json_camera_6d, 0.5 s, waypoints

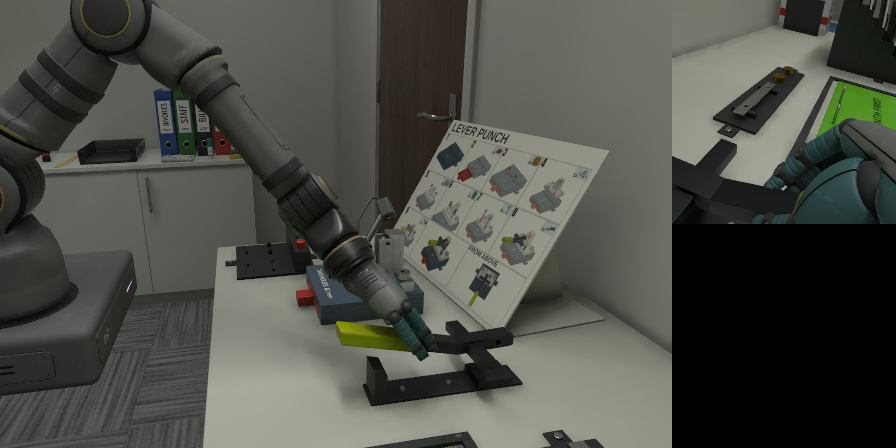R 104 138 601, 57 74 35, 19 30 -94, 15, tips 12 25 105, 18 51 106, 3 53 105. Base. Camera 385, -1 -95 -31
{"arm": {"position": [0.104, 0.138, 0.601], "rotation": [0.796, -0.605, -0.027, 0.193, 0.296, -0.935], "gripper": 0.015, "thumb": [0.012, 0.025, 0.105], "index": [0.018, 0.051, 0.106], "middle": [0.003, 0.053, 0.105]}, "base": [0.000, 0.000, 0.000]}

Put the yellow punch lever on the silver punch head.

{"arm": {"position": [0.022, 0.054, 0.671], "rotation": [0.776, -0.630, 0.039, 0.281, 0.289, -0.915], "gripper": 0.000, "thumb": [0.015, 0.043, 0.099], "index": [0.017, 0.039, 0.101], "middle": [0.004, 0.047, 0.103]}, "base": [0.000, 0.000, 0.000]}
